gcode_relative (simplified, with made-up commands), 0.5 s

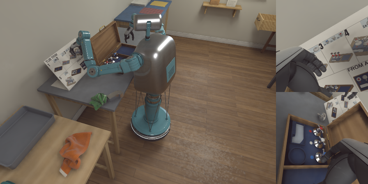R 418 -227 1013, -7 -12 -99, 48 87 -14, 40, tips 15 9 125, 15 84 125, 7 44 74. L 612 283 1060, 8 -12 -99, -89 -45 -1, 40, tips 15 -19 124, 21 -74 125, 4 -74 126. Base. Camera -455 1108 1824, 36 -62 -69, -86 -51 1

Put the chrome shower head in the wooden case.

T1 G91 G1 X0.0 Y0.0 Z0.0 A0.0 B0.0 C0.0 S39.5
T2 G91 G1 X-65.4 Y-21.3 Z-85.9 A-6.7 B-3.5 C11.0 S39.6
